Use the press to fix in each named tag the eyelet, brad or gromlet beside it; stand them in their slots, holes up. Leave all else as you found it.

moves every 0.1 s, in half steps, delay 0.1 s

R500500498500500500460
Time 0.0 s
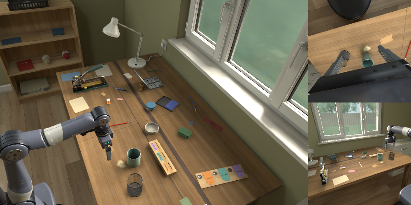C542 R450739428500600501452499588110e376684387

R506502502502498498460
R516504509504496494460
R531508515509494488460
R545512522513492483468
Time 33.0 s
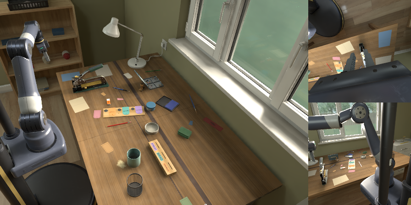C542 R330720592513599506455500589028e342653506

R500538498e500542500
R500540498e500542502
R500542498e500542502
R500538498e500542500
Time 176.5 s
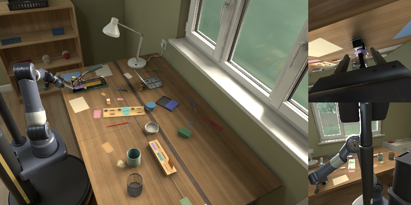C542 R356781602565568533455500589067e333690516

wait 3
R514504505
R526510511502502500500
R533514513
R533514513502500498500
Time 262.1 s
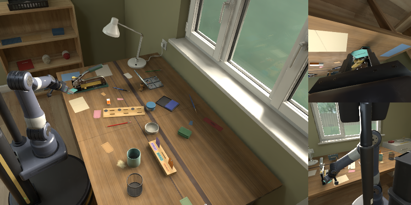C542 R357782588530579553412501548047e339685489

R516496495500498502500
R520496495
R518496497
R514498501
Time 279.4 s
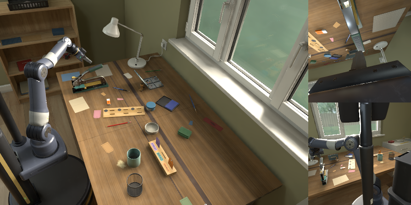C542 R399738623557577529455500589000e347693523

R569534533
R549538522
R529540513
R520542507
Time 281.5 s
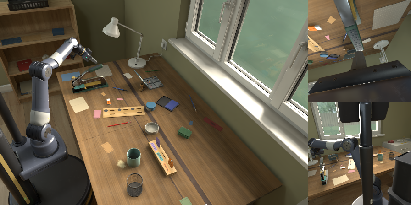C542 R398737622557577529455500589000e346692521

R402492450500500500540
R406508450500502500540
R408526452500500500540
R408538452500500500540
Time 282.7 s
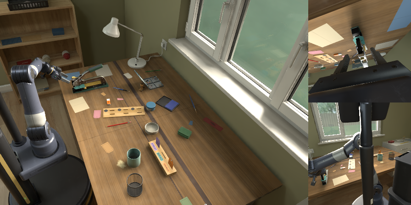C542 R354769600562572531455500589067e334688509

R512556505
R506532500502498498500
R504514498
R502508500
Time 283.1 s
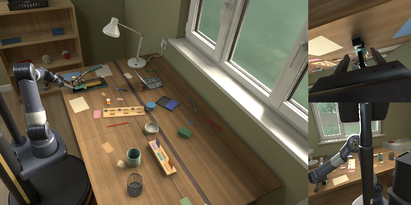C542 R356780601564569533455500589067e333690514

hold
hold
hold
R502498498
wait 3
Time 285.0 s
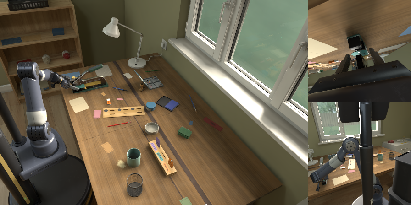C542 R365784606567567534456498590048e335692520

R500498498500500500460
R500498498500500500490
R500500498500500500490
R502500498500500500490
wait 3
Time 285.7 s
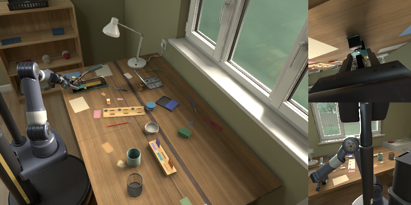C542 R365784606567567533456499590047e335692520

hold
R500496498
R496492496
R480492489
R463496480
R443500472
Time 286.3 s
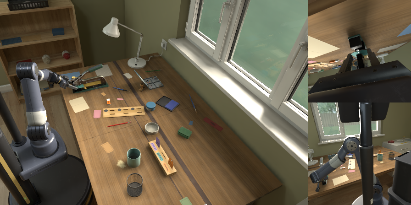C542 R361783604567567534456499590047e334691518

R432498463
R436496455504504502500
R454496448508508504500
R508492442516516507500
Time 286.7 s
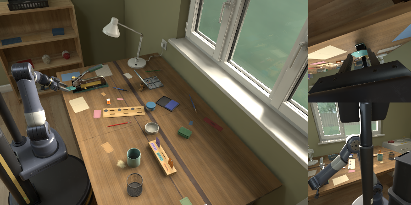C542 R348782593567566534460494591047e330689513

R561486437522526511500
R585484436525530513500
R587486434527530513500
R585486434525530513500
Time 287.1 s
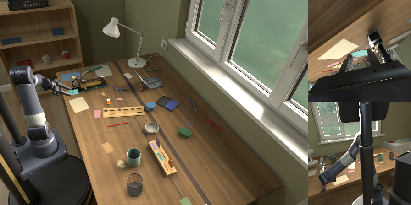C542 R366779579567567532482473595047e337686498

R585484432525530513500
R583484433526530511500
R583486433528530511500
R585486434527530513500
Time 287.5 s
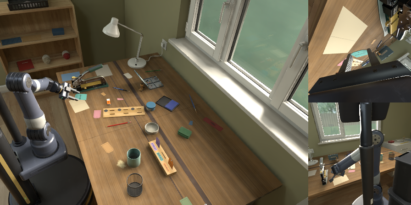C542 R382777567568567530503456590047e339685482

R585486434525530513500
R583486433526530511500
R583486433526530511500
R583484433525530513500
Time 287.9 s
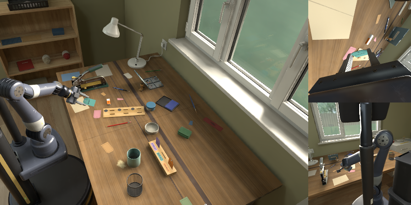C542 R403773551567569528530440574047e332687471

R585486434525530513500
R585486434526530511500
R583486435526530511500
R583484437526530511500
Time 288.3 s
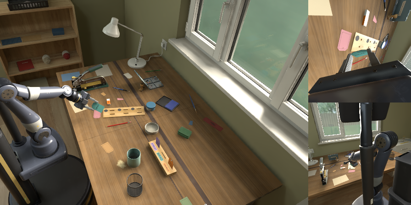C542 R421770537567570527551431551047e325687474

R581486441524528511500
R579486441523528513500
R577486441524526511500
R574488445522526511500
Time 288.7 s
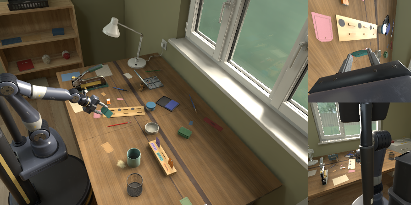C542 R436768526566571526564429530047e328686482

R570488447520524511500
R562490455518522509500
R554490460516520507500
R544492466514516505500
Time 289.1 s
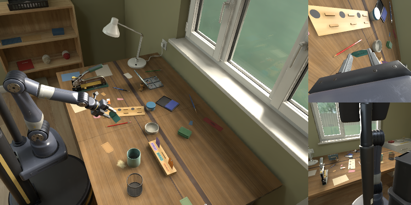C542 R449765515565572525573432508047e337685486

R535494471512512505500
R527496481508510504500
R519496487506506502500
R510498492
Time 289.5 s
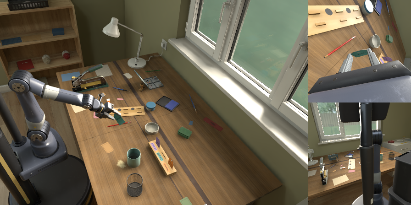C542 R456764511565572526575434498047e342685487

R502500496500502500500
hold
R500498500500500500500
hold
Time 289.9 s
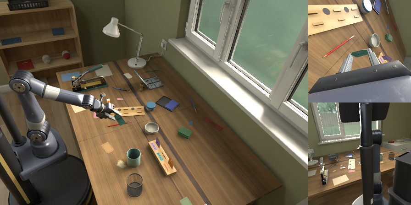C542 R456764510565572525575434498047e342685487

R500500500
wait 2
R506498494502502502500
R515496489506506502500
R525496481508508502500
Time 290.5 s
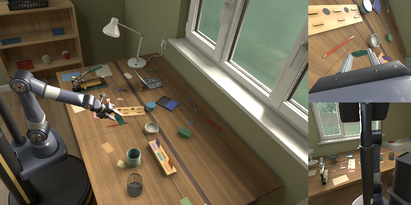C542 R457764509564572525575435495047e344685487

R531496475510510504500
R541494468512514507500
R548492462514518507500
R556490456518522509500
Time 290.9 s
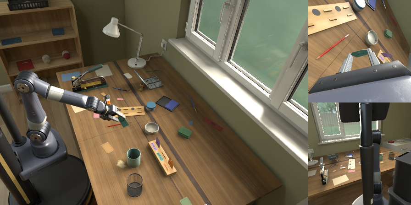C542 R465763504564573525577438484047e351686487

R564488449522524509500
R575488443524526511500
R581486439524528511500
R585486436525532513500
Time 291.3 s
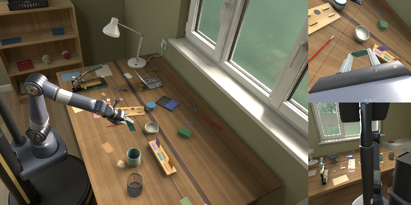C542 R482760491562574526576451457047e366689484

R583486435526532511500
R585484434526530511500
R581484437526530511500
R583484435528530511500
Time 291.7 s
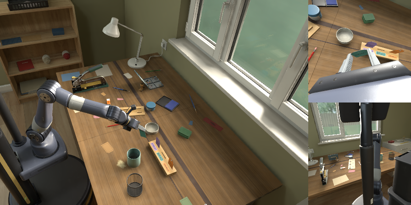C542 R501757477561575527567470432047e383697477

R583484435526530511500
R581486439526530511500
R579486443524528511500
R568488449520524509500
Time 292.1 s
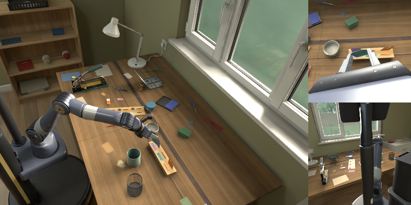C542 R516755465559576528554489417047e402713469

R554498458516520505500
R533520475510512502500
R516544489506506500500
R504552496
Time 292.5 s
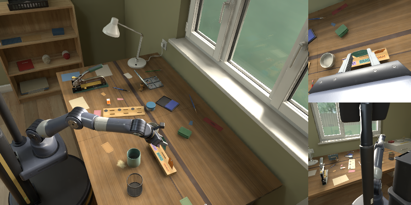C542 R527760458559575529544501410047e411725464

R500550500
R498538500
R498526502
R498514500
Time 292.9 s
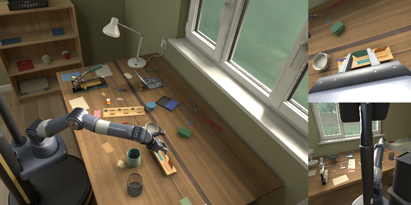C542 R527768457559575529544500410047e411724464

R498506500
R498502500
hold
hold
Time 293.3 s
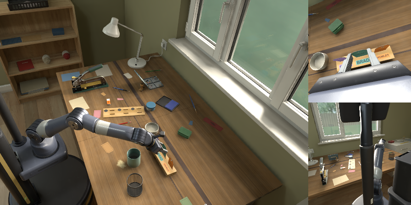C542 R527770457559575529544500410047e411724464

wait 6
R496496502
hold
hold
hold
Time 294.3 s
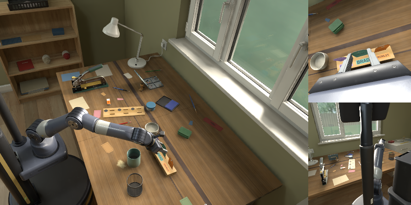C542 R527769458559575529544500410047e411724465

R500502504
R500506506
R500508506500500502500
R500508504
R500508504
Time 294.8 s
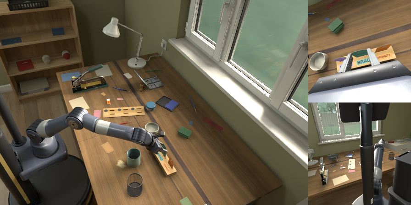C542 R527771459559576529544501410047e411725465

R498506502
hold
hold
hold
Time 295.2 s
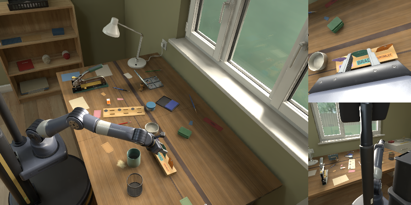C542 R527772459559576529544501410047e411725465

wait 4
R500500500
hold
R500502500
hold
hold
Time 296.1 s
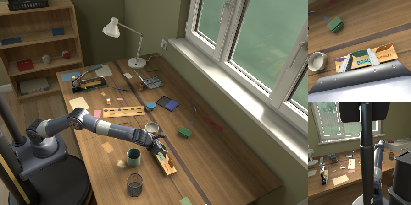C542 R527773459559576529544501410047e412725465

hold
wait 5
R498500500
R498502500
R500504500
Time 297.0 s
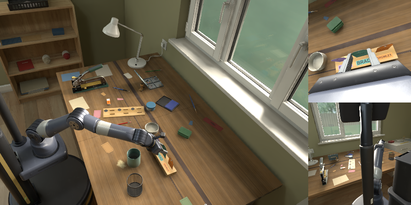C542 R527773459559576529544501410047e411725465

R500504500
R498504500
R498502500
R498500500
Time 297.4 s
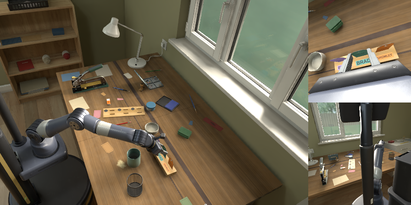C542 R528775459559576529544501410047e412725465

hold
hold
R498498500
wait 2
R498506500
R498512500500500498500
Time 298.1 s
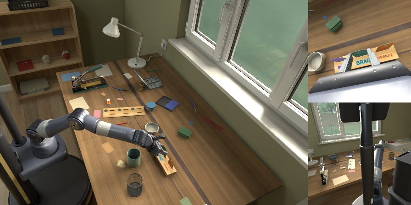C542 R528776458559576529544501410047e412726465

R498512502
R498508500
hold
R498500500500500500515
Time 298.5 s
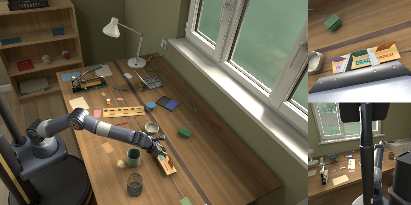C542 R527778458559575529544500410047e412725465

R498498502
hold
hold
hold
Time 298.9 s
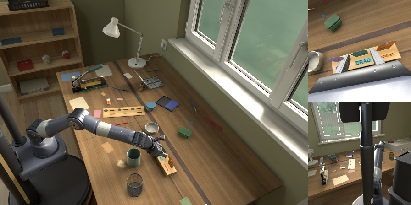C542 R527778459559575529544500410062e412725465

hold
R490482496
R482462493
R472438489
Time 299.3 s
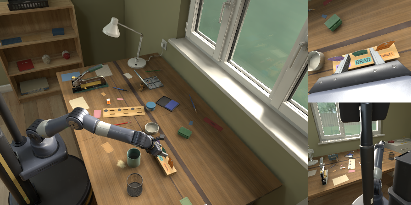C542 R526774458559575529544500410062e410723465

R464426490498498500540
R460434508494486498540
R461456532490474498540
R466474547488466497537
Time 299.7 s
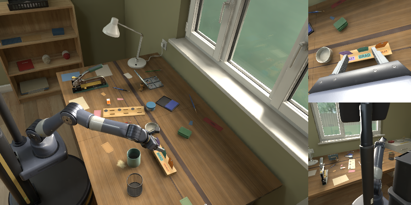C542 R517761461557576532555495416087e403715466

R470486551488464497500
R470494551488464495500
R470494549488464495500
R470494551488464497500
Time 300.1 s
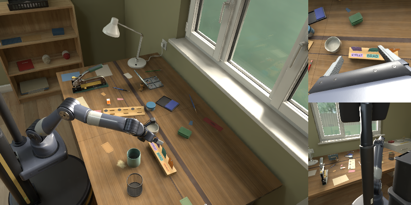C542 R511759472549578540575486435110e400711469

R470494549488464497500
R468494547488464495500
R468494547486464495500
R468498547486466497500
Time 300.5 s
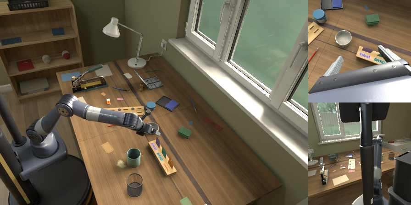C542 R505758481542580543587478456110e398708473

R468500545488466497500
R466504547488464497500
R468506545488464495500
R468510547488464497500
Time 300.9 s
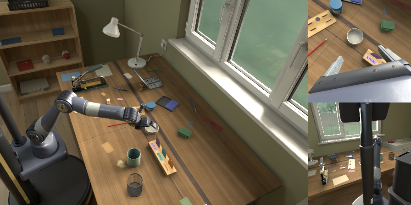C542 R497760492531584545595472486110e396705477

R468514547488466497500
R468516547486466495500
R468518547486464495500
R470520545488464497500
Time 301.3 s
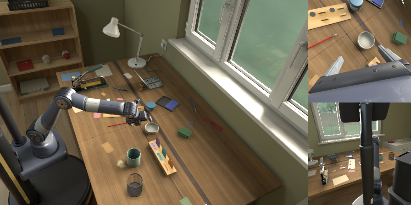C542 R491764502522587544594469515110e394704482

R468522545488464497500
R468522543488466497500
R470522543488466497500
R472522543486464495500
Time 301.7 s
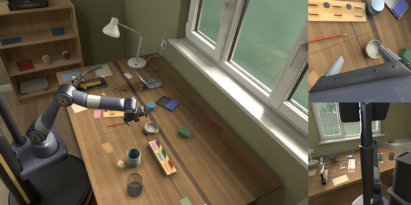C542 R485768510514590540587470538110e393703486

R470520541486466495500
R470518541488466497500
R470518541488464497500
R470518541488464495500
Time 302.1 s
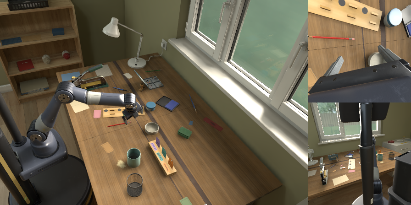C542 R479773520506594534573472563110e392702491

R470514541488466495500
R470514541486466497500
R470512543486464497500
R470510543488466495500
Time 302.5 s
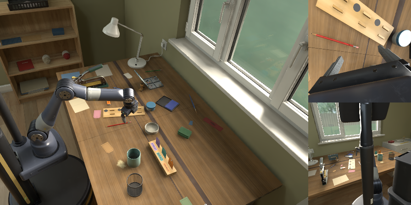C542 R472777530501597524549478584110e390702497

R470508541488466495500
R472508541488466497500
R472508541486464497500
R474508541486464495500
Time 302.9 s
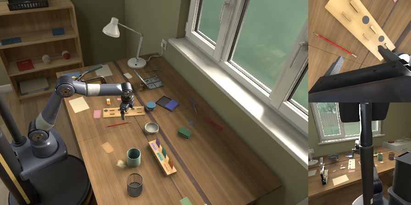C542 R465779539499599514524486596110e389701503

R474506541488466495500
R476506539488466497500
R476506539488466497500
R480504535490470498500
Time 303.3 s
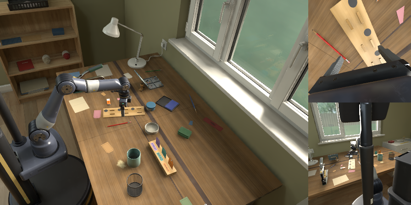C542 R461780547499600506502494600110e387702508

R483504531490474498500
R489504522492482498500
R493502512496490498500
R496500504500494500500
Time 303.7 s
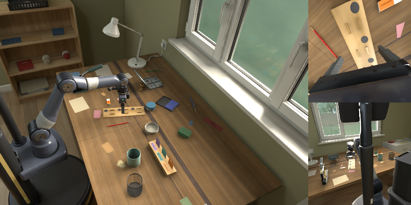C542 R458781552500600500487500599110e386702512

hold
R498498500
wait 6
R500500498
hold
hold
hold
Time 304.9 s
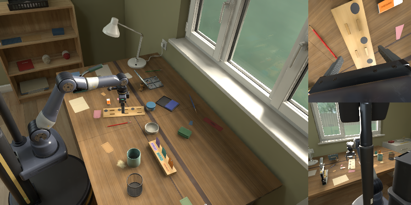C542 R458781553500600500486500599110e386703512

R500512498
R502526500498498500500
R502536500
R502536502
